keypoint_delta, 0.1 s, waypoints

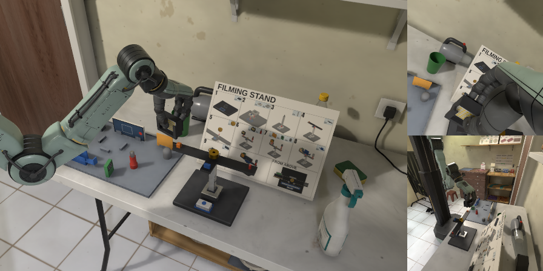R -82 595 834, 0 100 0, 66 0 75, 35, tips 19 29 149, 31 82 150, 9 83 149, -13 51 67. Camera 862, 1 62 79, 100 -2 0

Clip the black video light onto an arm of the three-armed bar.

R512498492520499504482499496t502518495i499491498m500491497r500500500
